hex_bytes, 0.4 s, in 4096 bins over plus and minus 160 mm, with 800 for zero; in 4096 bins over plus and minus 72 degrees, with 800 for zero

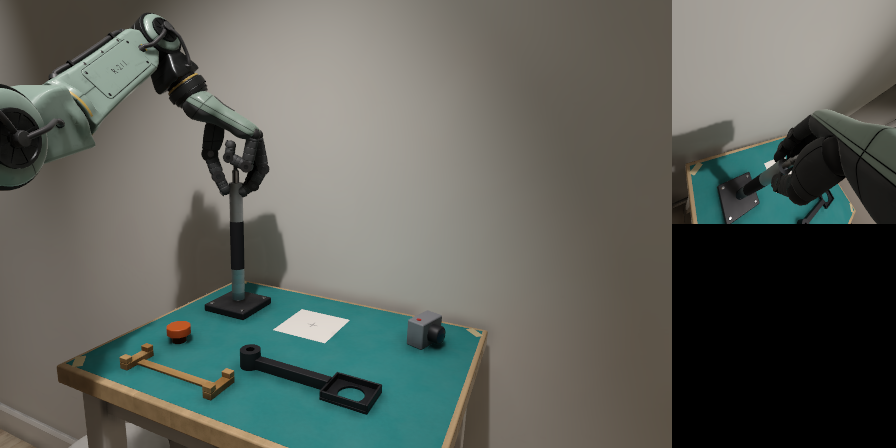R -178 113 796, 0 100 1, 98 0 20, 15, tips 19 39 148, 31 74 150, 8 71 149, -13 52 68. Camera 347, 1 22 98, 100 -3 0

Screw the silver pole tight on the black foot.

80A80180480680884DDA07E676482780D85981980185B819800800800
